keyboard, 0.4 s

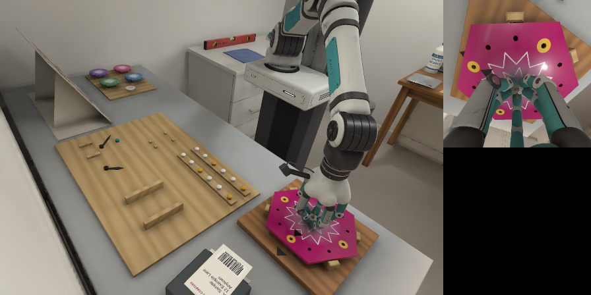R 271 514 424, 0 100 0, 96 0 27, 18, tips 0 -17 147, 16 -5 146, 11 13 146, -10 14 146, -17 -5 146. Base. Camera 1378, 5 60 80, 100 -8 0

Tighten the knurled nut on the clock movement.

> w1 e45 x15 thumb 0 1 -1 index -1 0 0 middle -1 -1 -1 ring 1 0 -1 little 0 1 -1
